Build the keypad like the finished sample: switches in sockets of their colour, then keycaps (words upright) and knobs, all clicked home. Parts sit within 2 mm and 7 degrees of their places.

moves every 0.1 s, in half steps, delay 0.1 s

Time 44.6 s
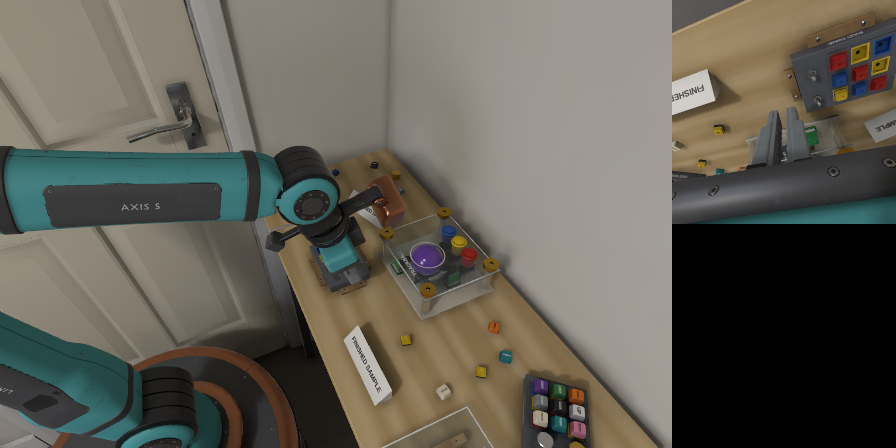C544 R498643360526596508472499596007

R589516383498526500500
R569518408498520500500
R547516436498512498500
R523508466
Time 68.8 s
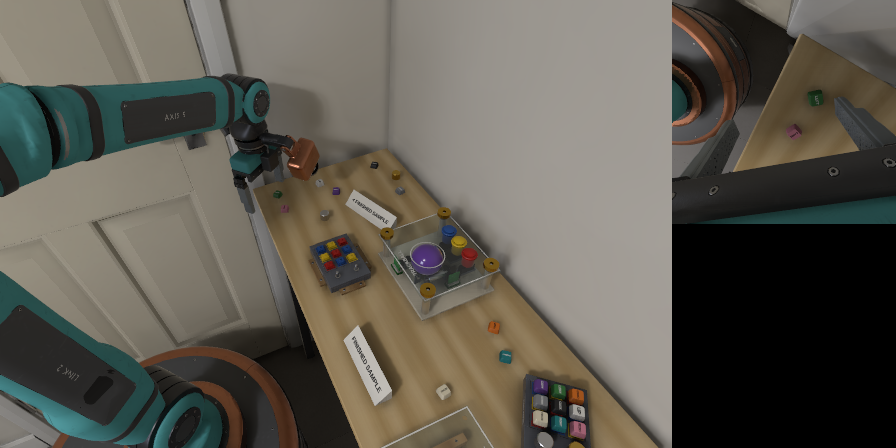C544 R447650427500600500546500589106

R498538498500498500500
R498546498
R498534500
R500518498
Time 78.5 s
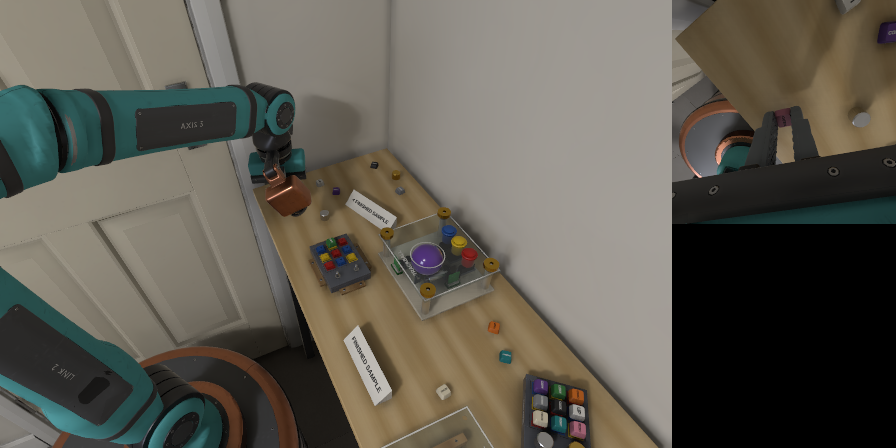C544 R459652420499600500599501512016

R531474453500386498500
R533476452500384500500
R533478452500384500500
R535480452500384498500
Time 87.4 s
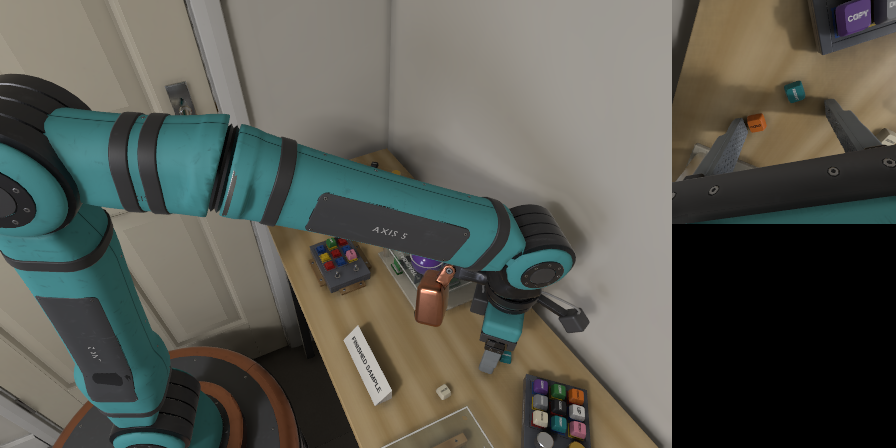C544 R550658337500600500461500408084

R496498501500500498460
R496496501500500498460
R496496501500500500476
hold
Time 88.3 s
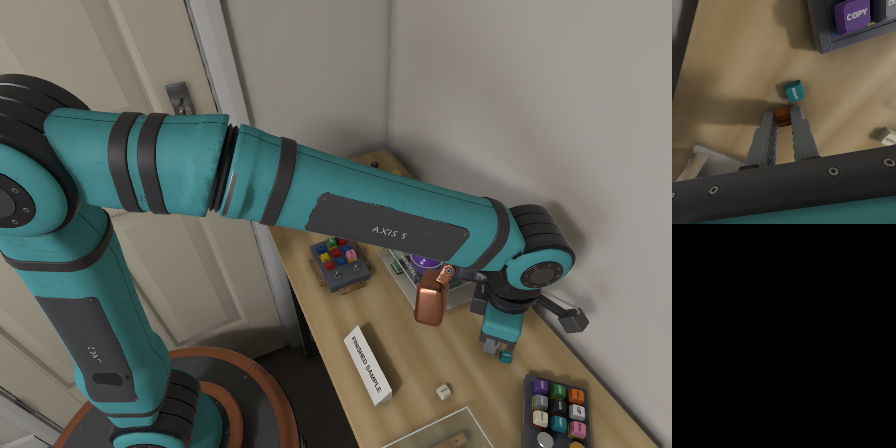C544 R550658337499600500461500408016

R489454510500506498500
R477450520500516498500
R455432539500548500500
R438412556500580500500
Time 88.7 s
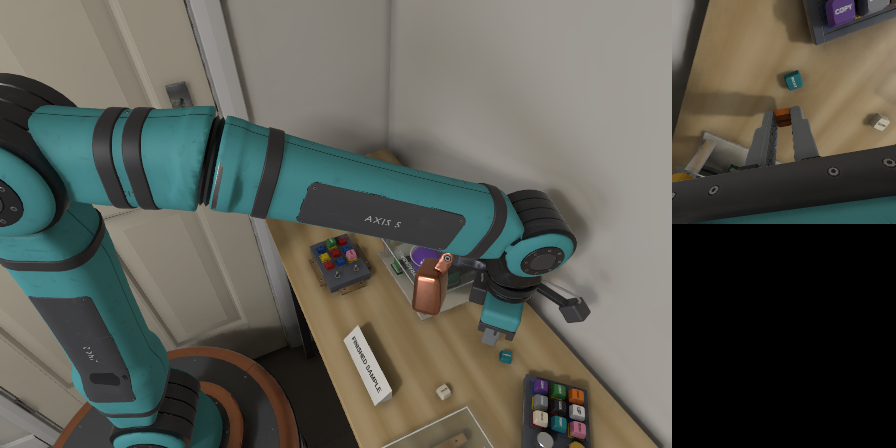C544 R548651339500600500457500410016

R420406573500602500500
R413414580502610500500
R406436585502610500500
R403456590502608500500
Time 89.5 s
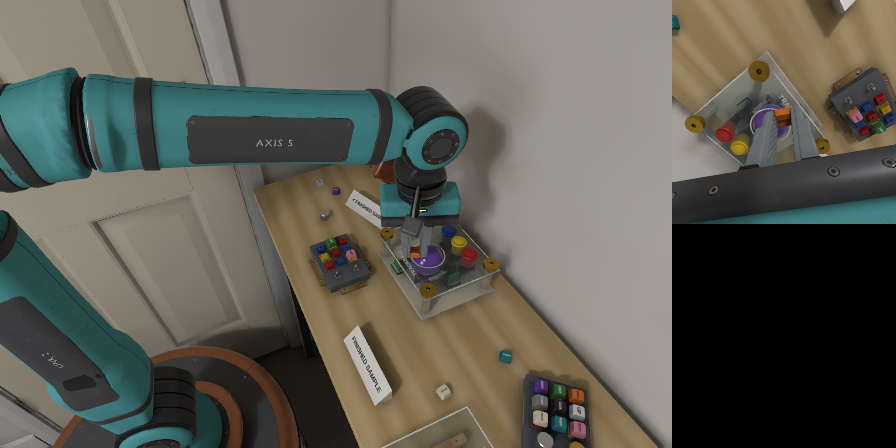C544 R518631366501600499401501510016

R404530588502602502500
R408548585502602502500
R411560581502602500500
R424562568502586500500
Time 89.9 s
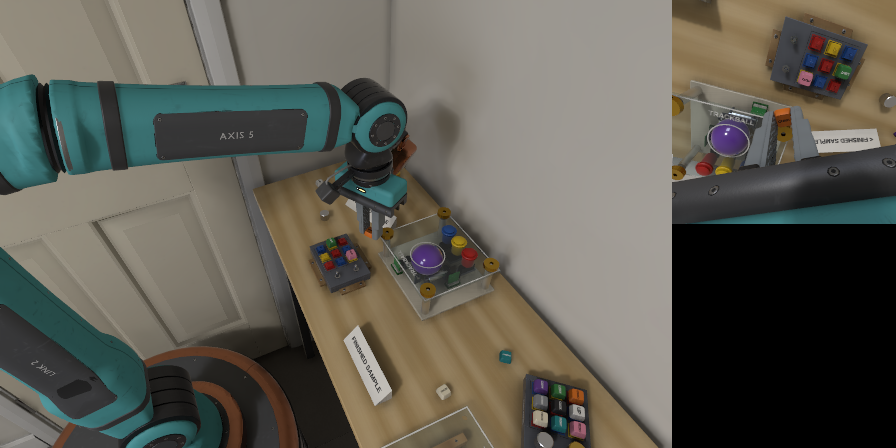C544 R501636382500600499426500567016

R441552554502556500500
R463536534500528500500
R480524515
R492514503
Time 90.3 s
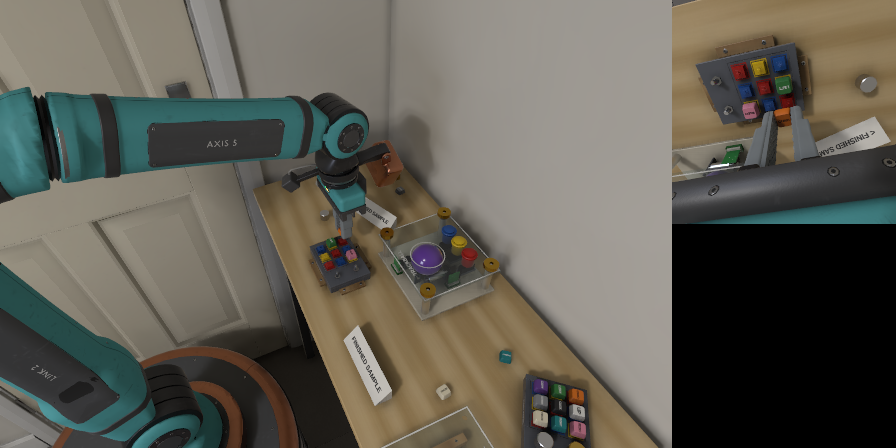C544 R490645392500600500459501591016

hold
hold
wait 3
R500500498
hold
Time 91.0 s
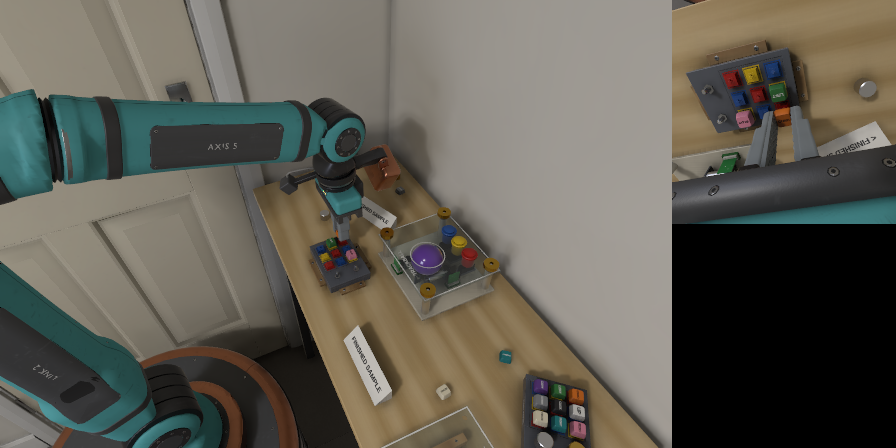C544 R489647392500600499460501592016

hold
hold
R500504498
R500510498502502500500
R500516498
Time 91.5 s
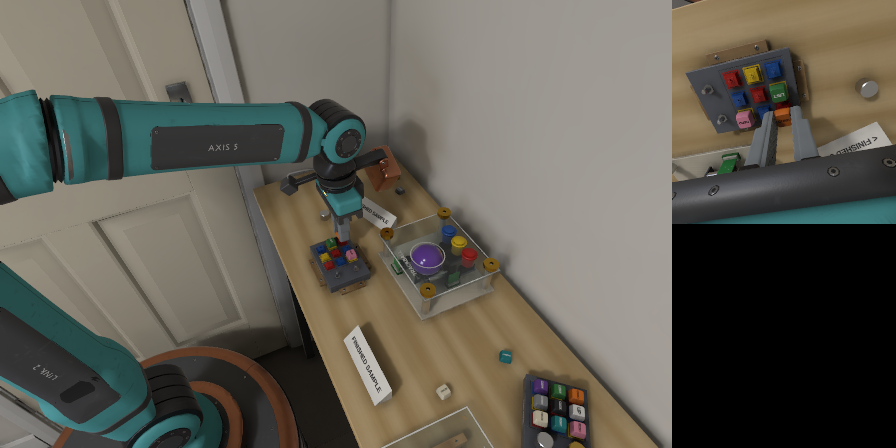C544 R490648392500600499460501592016

R500516500
R498516500
R498516500
R498518498
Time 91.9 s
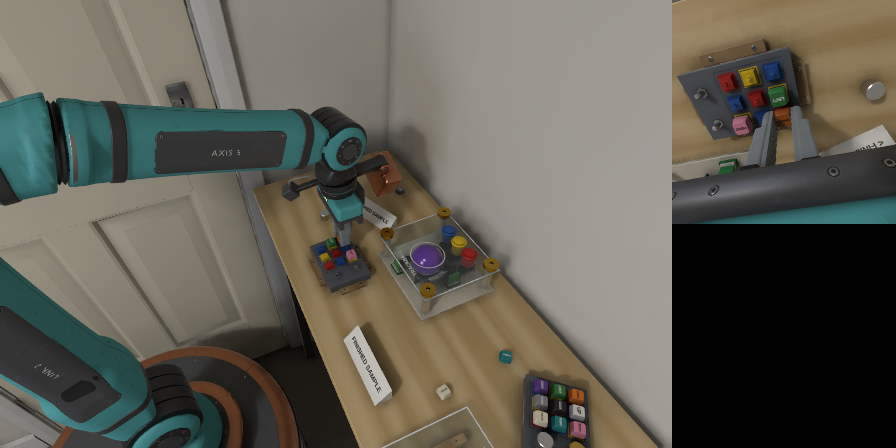C544 R490651392500600500461500592016

R498520498
R498510498
R498498498
R498496498
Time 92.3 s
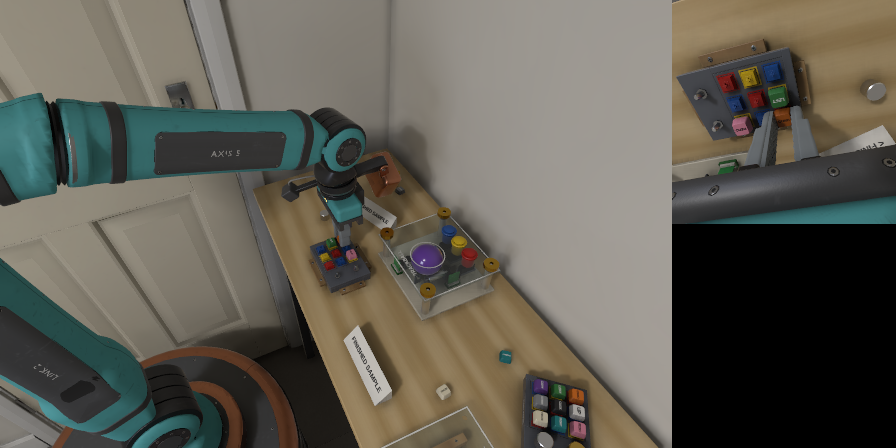C544 R490651392500600500461500592016

hold
hold
R500496498500500500510
R500496500500500500503
hold
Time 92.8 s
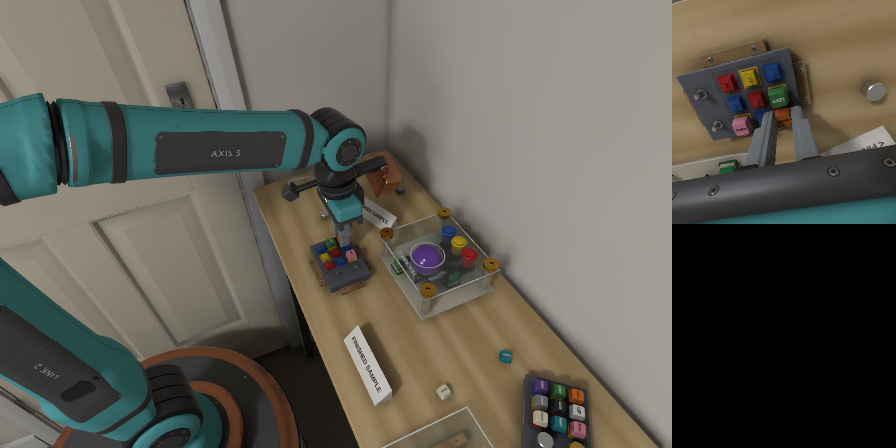C544 R490651392500600500461500592025

hold
R498498498
hold
hold
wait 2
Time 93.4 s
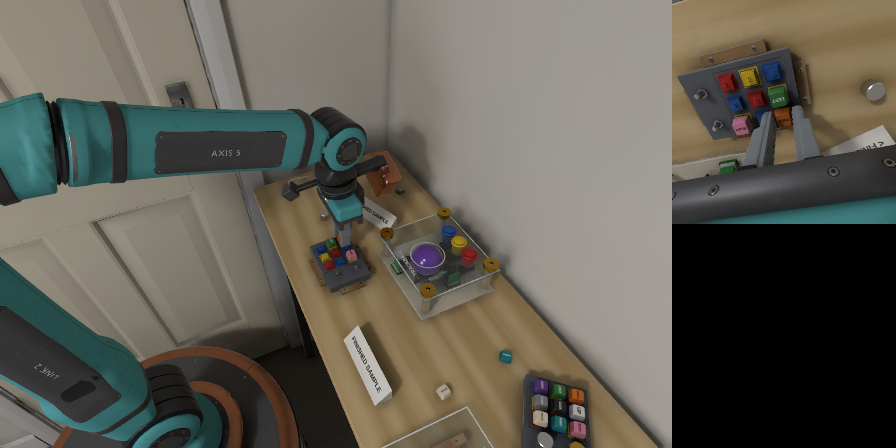C544 R490651392500600500461500592019

R500478498
R498462502500498500500
R498458514500492500500
R497472535500482500537
R501482571500454500500
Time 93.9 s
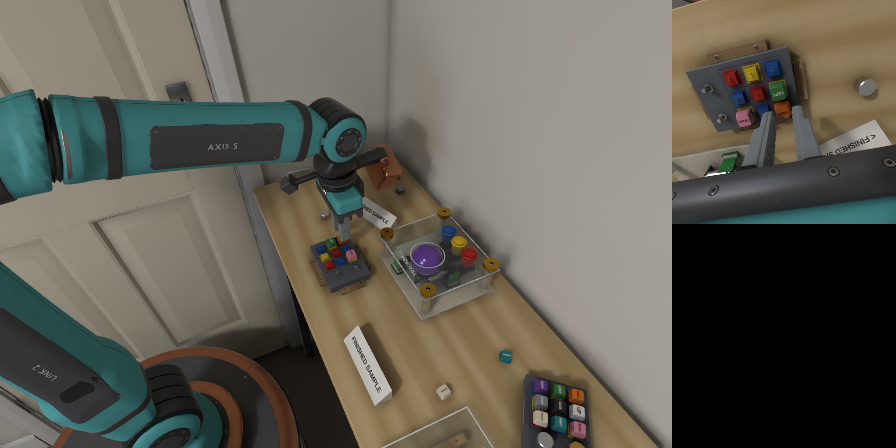C544 R490646393500600500460500591019

R500484603500426500500
R500488630500402500500
R499496640500394500500
R499512638500394500500
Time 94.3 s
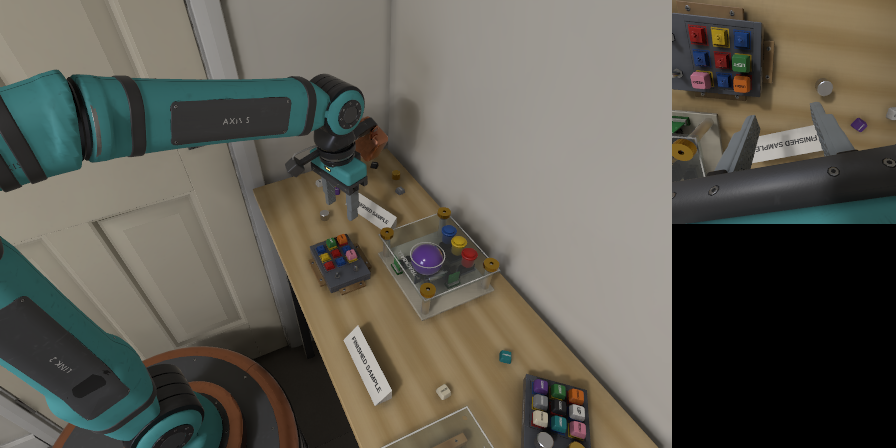C544 R490644409500600500428501569056

R499526628500402502500
R499530597502426502500
R498524565502454502500
R499512531
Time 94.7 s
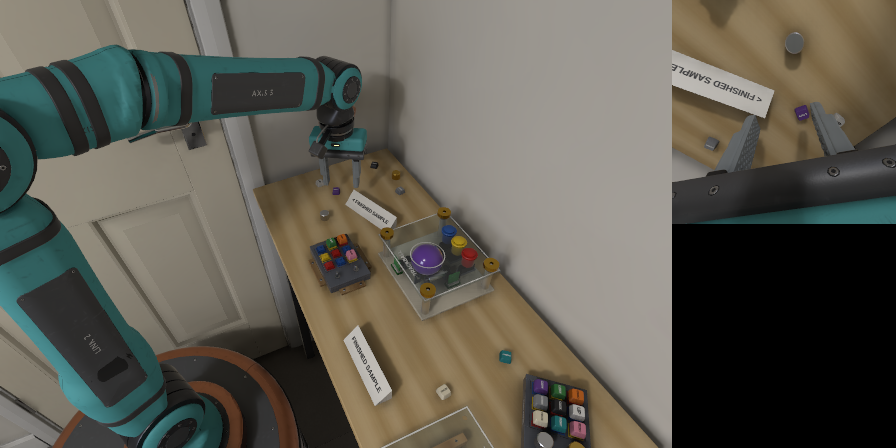C544 R490647432500600499401500516056

R498504512502494500500
hold
R500498498
hold
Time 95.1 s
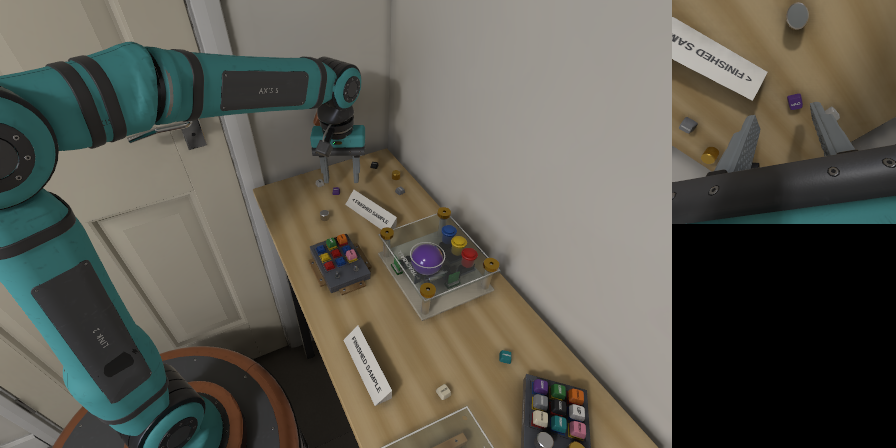C544 R489649436500600500400500507056

hold
hold
R500520498
R500542498
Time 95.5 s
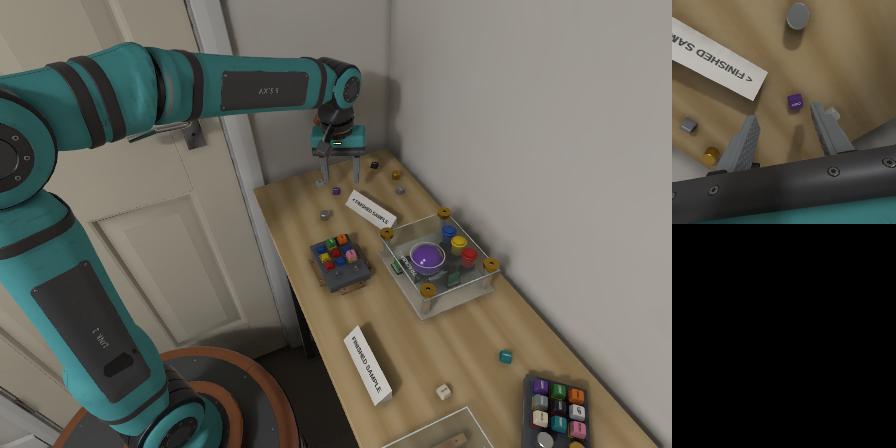C544 R489649436500600500400500507056

R500548498
R498536498
R498518498
hold
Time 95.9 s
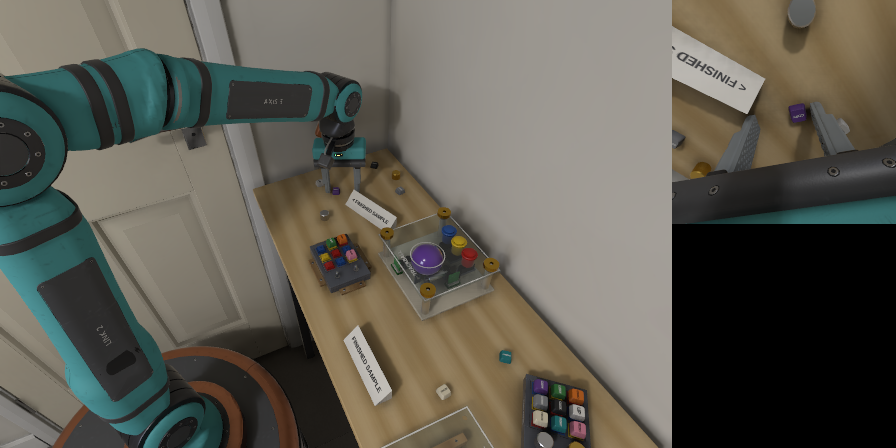C544 R489657436500600500400500507056

hold
hold
R500496498500500500460
R500498498500500500460
R500498498500500500460
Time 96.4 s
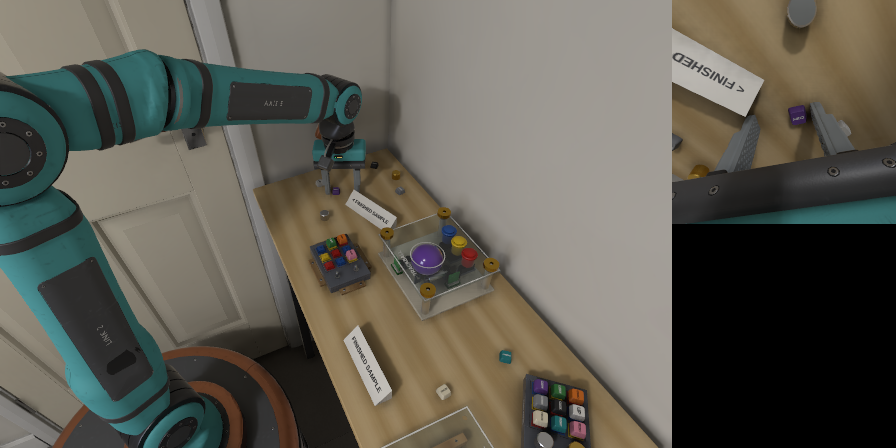C544 R489658436500600500400500507050

R500498498500500500471
hold
hold
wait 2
R498482498
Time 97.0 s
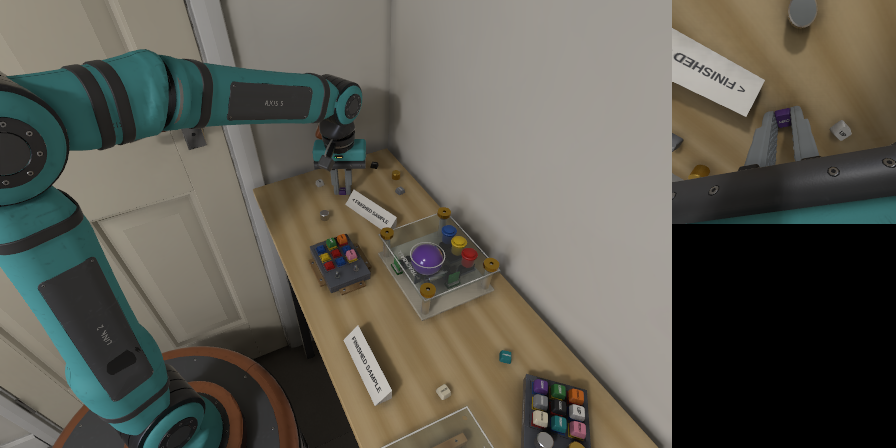C544 R490658436500600500400500507016

R497466496
R496452486500508500500
R493448469500520500500
R485444429500550500500
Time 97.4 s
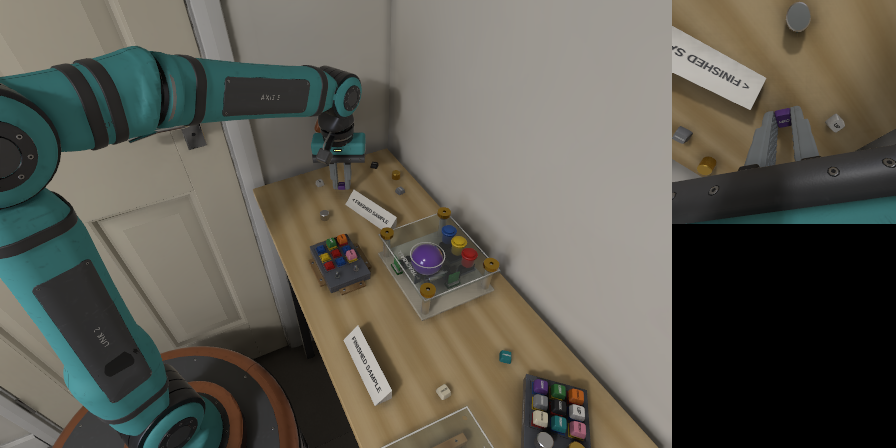C544 R489652435500600500400500510016

R475442391500576500500
R468456359500594500500
R464476348500600498500
R464498346498600500500
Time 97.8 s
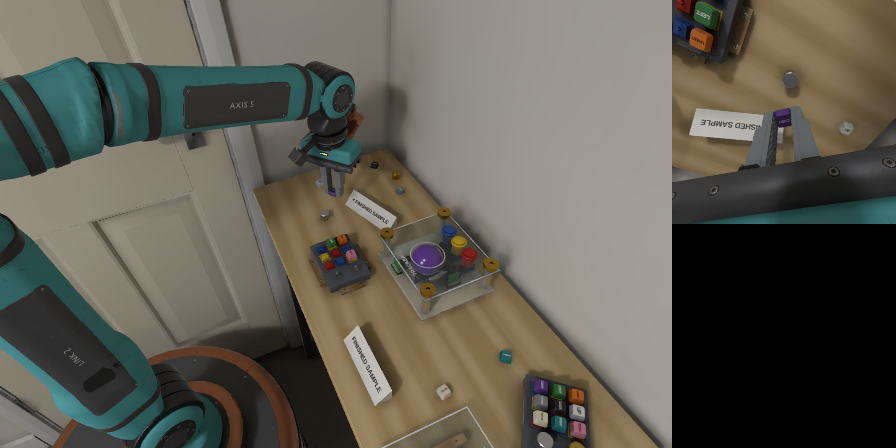C544 R485643416500600501415499553016

R465508352498596500500
R473514379498574500500
R481516414498548498500
R491516455498522498500
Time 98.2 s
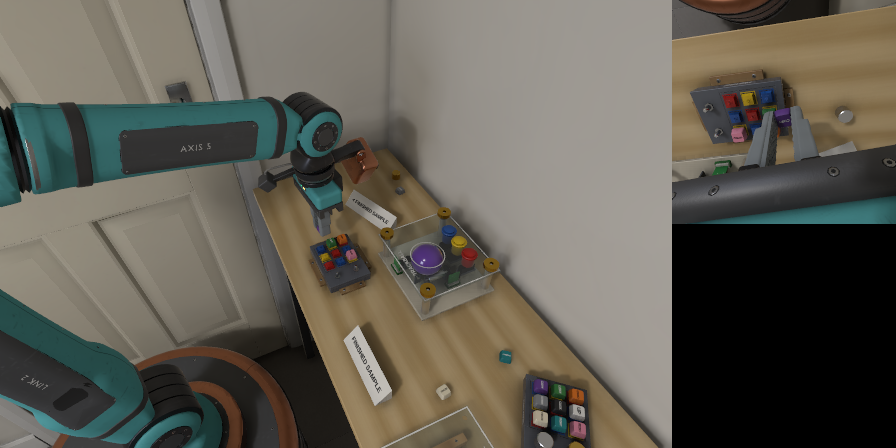C544 R480645391500600501455499589016

R495516481
hold
hold
hold
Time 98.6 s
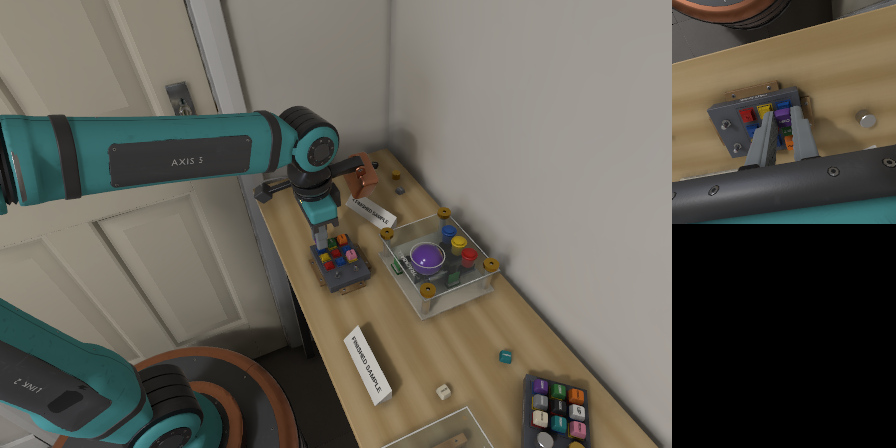C544 R479648387500600500461500592016

hold
R500506500
R498514500
R498518500
R498516498
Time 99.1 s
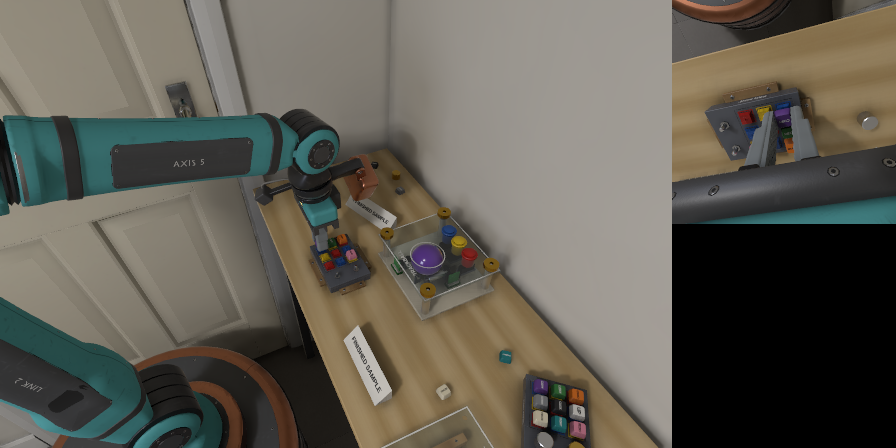C544 R479649388500600500461500592016

R500514498
R500516498
R498518498
R498522500
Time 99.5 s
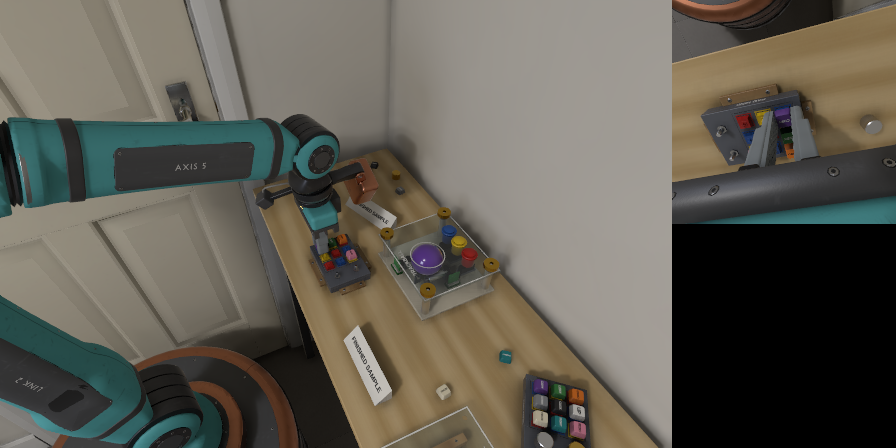C544 R479651387500600500461500592016

R498512498
R500500498
R500498498
hold
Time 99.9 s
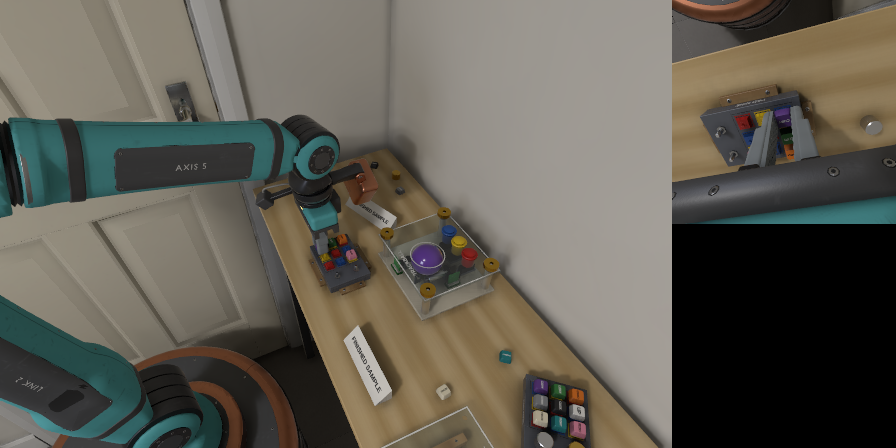C544 R479651388500600500461500592016

R498496498
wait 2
R500496498500500500510
R500496498500500500503
hold
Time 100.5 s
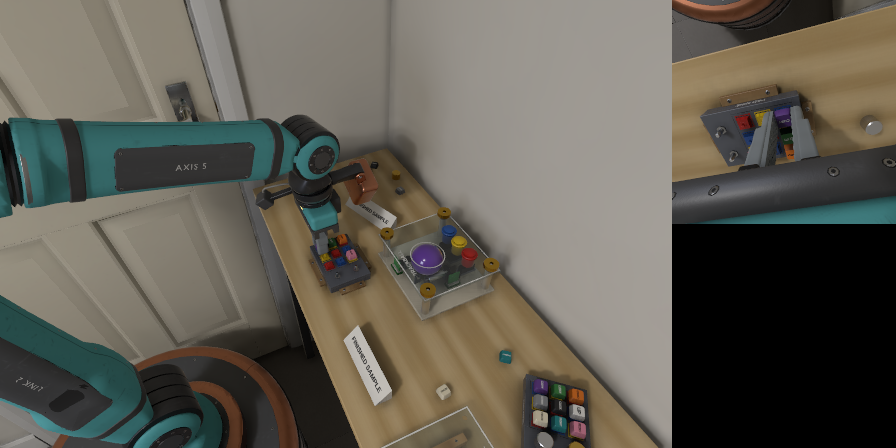C544 R479651388500600500461500592024

hold
hold
R498498500
hold
hold
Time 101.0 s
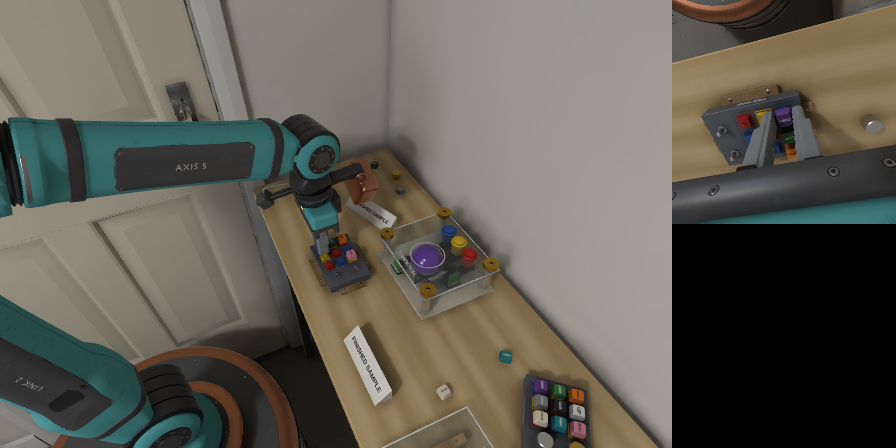C544 R479651387500600500461500592019

hold
hold
R498480498
R501462496
R513458478
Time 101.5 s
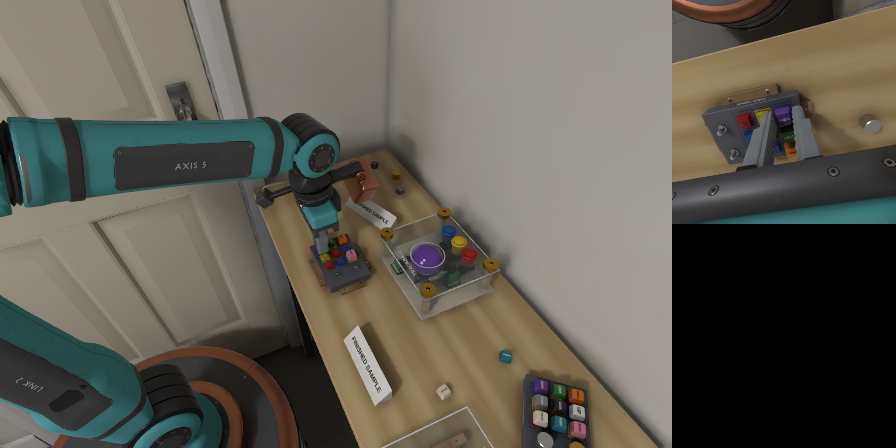C544 R479650387500600500461500592019

R531470453500500500509
R554478417500496500500
R572478390500494500500
R583480372500492500500
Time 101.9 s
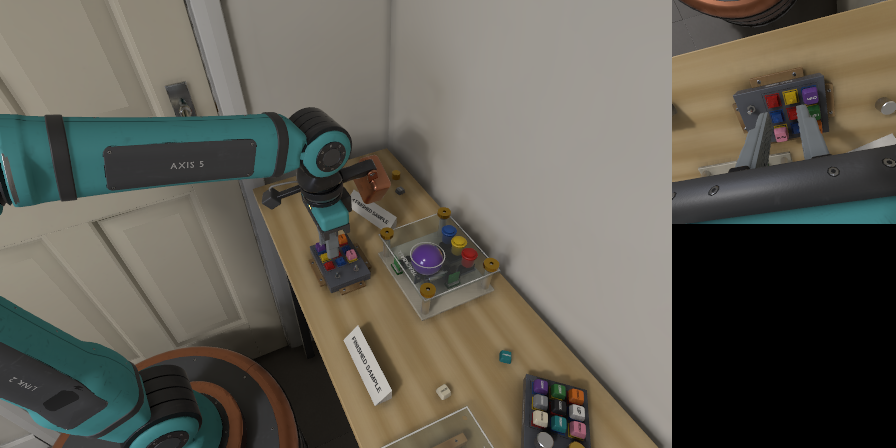C544 R486644378500600500460500591028

R589486367
R590492365498492498500
R590496365498492498500
R590500363498492498500
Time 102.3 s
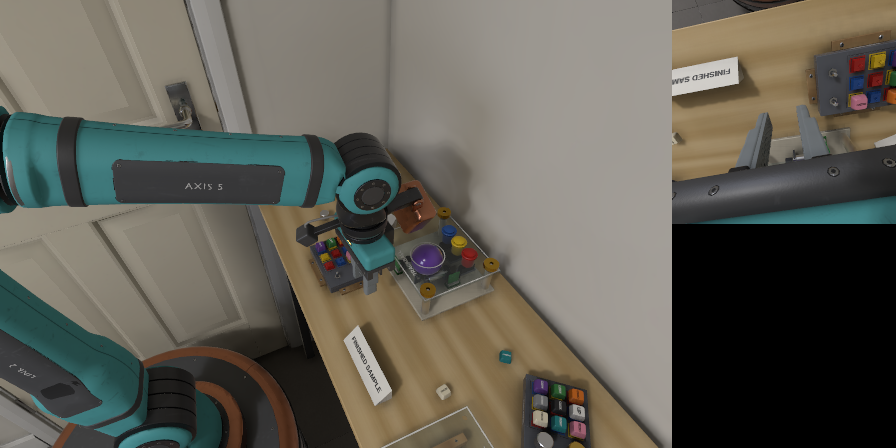C544 R502642355500600501456499590028

R590504363498492498500
R590508363498492498500
R585512369498492498500
R572512390
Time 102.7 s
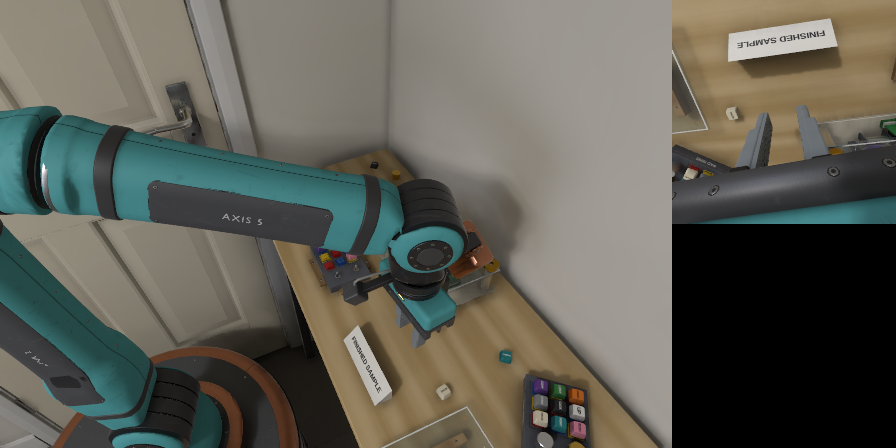C544 R518643331500600501451499587028

R554510417
R529504453
R511500480
R500498498498498500500
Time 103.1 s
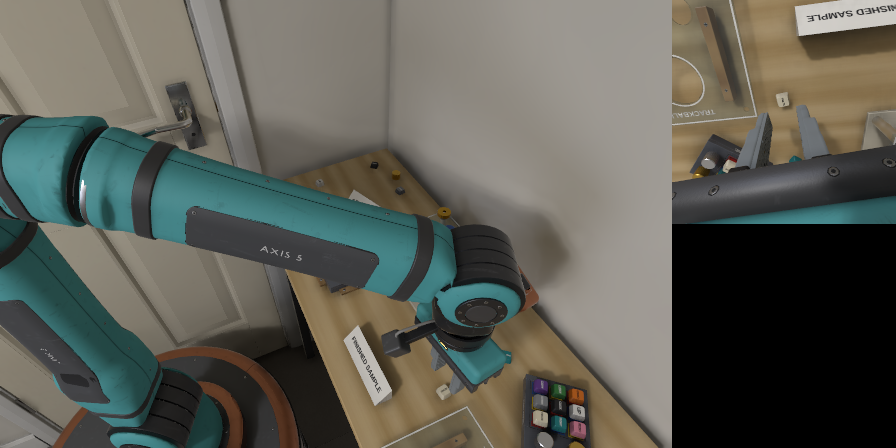C544 R528645317500600501450499587028

R498498500
hold
R498502500
R496520501
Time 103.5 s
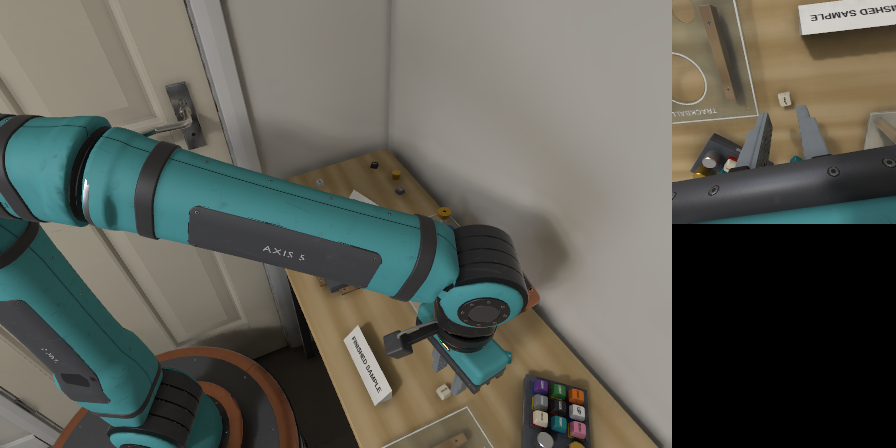C544 R528645317500600500449500586028

R496542501
R498554500
R498554500
R498542500
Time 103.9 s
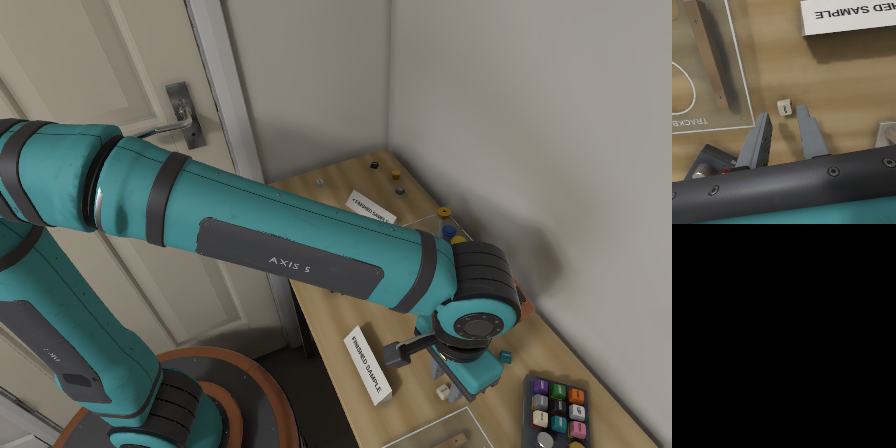C544 R528652317500600500449500586028

R498528500
R498514500
hold
hold
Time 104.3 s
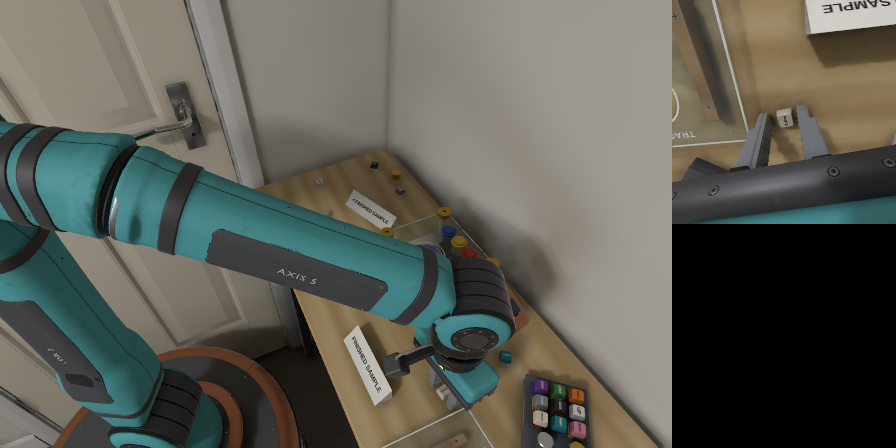C544 R528658317500600500449500586028

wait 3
R498496502
hold
R496496503
hold
hold
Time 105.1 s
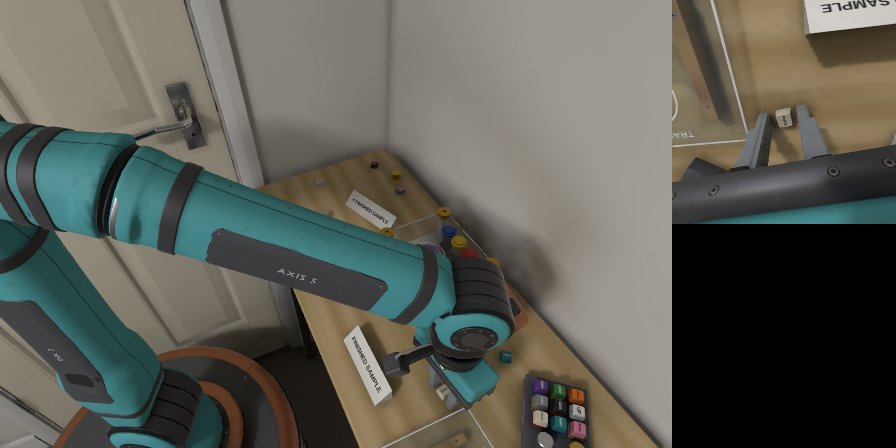C544 R528658317500600500449500586028

R498498500500500498472
hold
hold
hold
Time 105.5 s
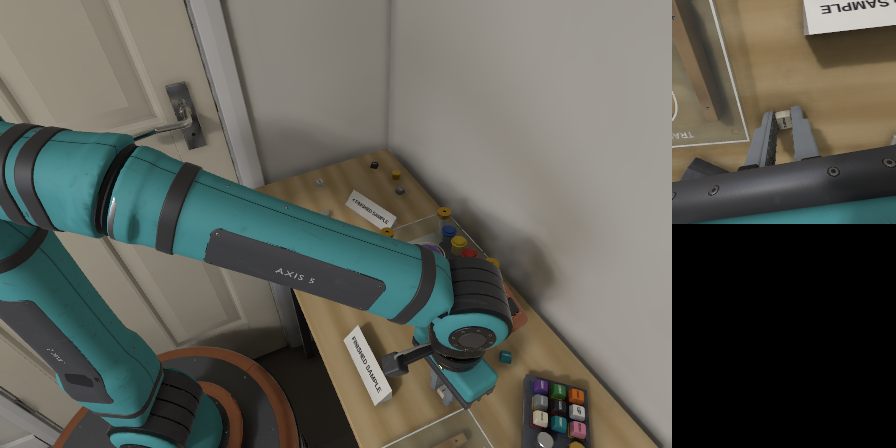C544 R527658317500600500449500586017

R498488500
R498474500
R493464507500502500500
R485466519500506500500
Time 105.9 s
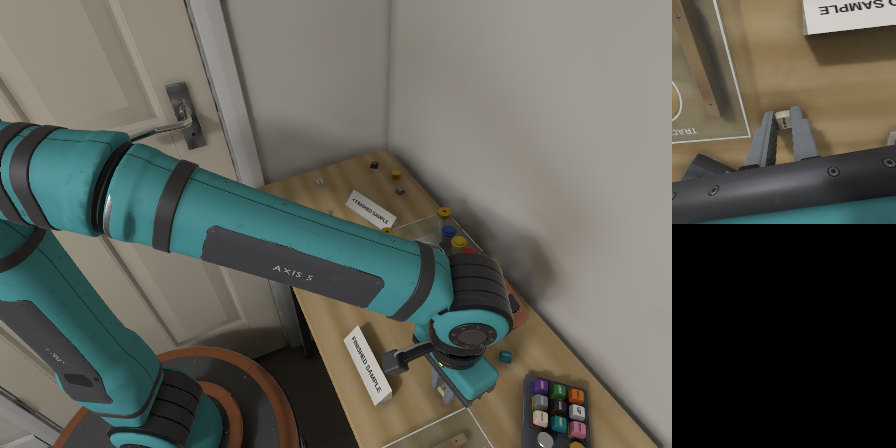C544 R528655317501600500449500586016

R468464543500526500500
R448456571500554500500
R430450594500580500500
R419456606500594500500
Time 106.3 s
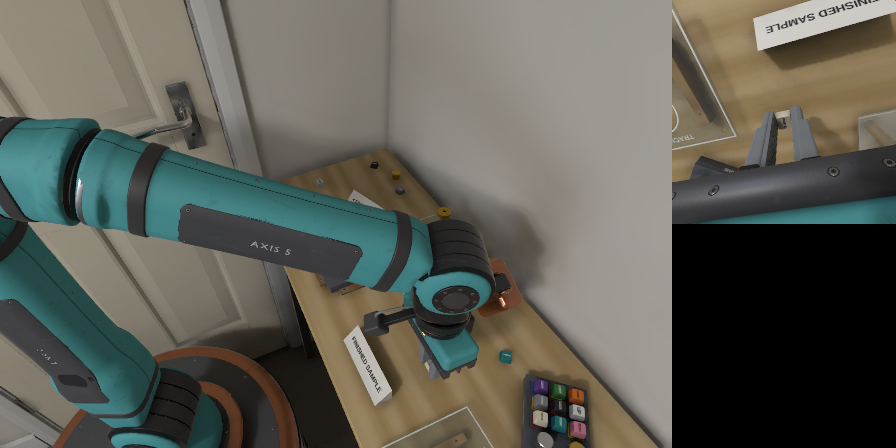C544 R521648326500600500469501595016

R416468610502598500500
R418480612502598500500
R416490612502596502500
R418498612502596502500
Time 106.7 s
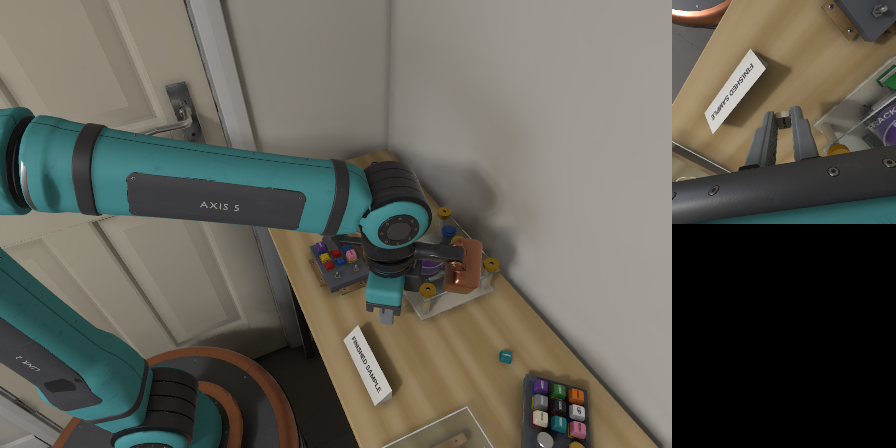C544 R507643346501600499528501596016

R418504610502596502500
R418508610502594500500
R418512610502594500500
R431512594502574502500
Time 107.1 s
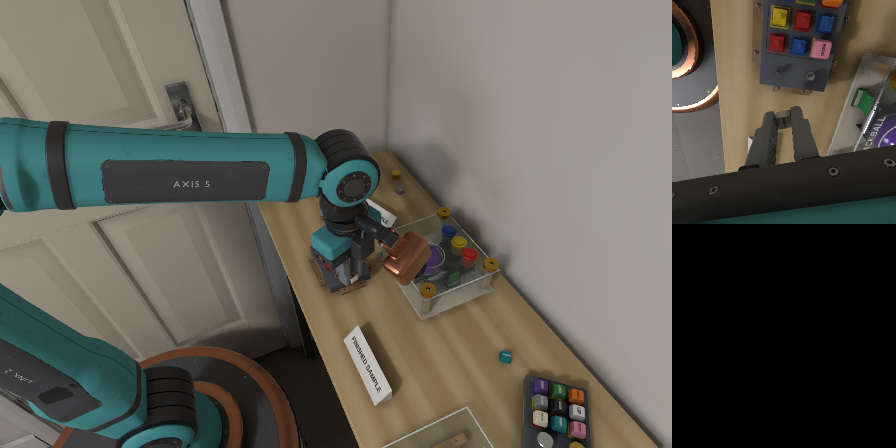C544 R492644365501600499577500563016

R450510570502546502500
R472510539502520502500
R487512518
R495510505
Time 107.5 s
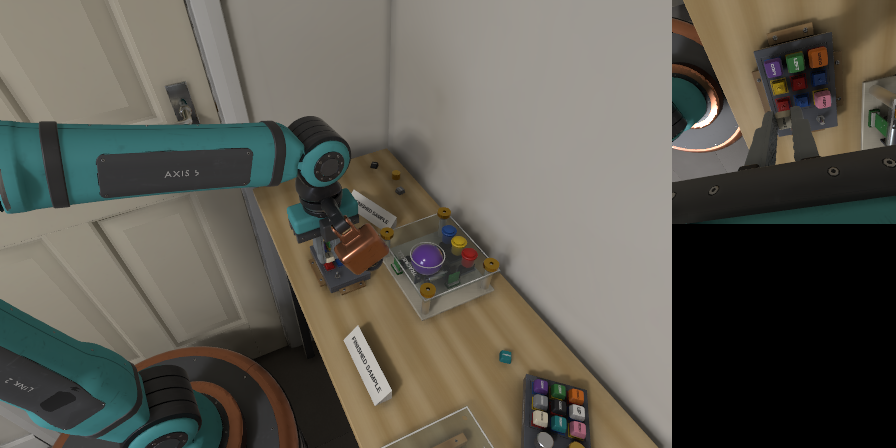C544 R483646377500600500592500539016

hold
R500500498
hold
hold
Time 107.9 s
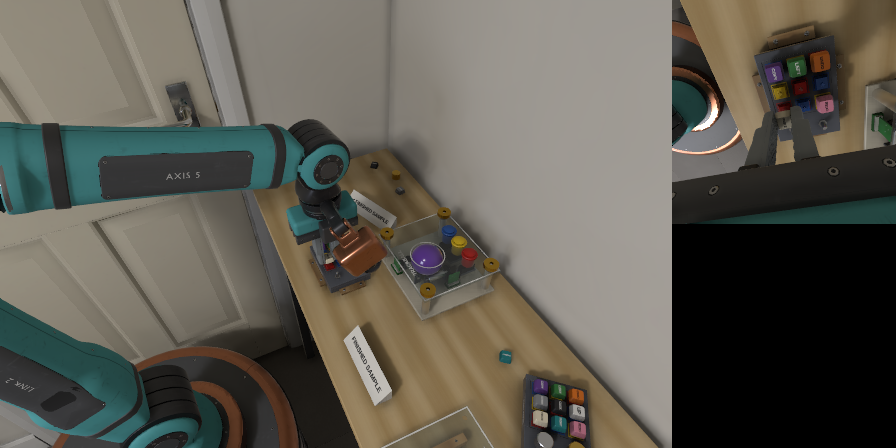C544 R483648377500600500592500539016

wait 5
R498506500
R498514502
R498518502
R498516500
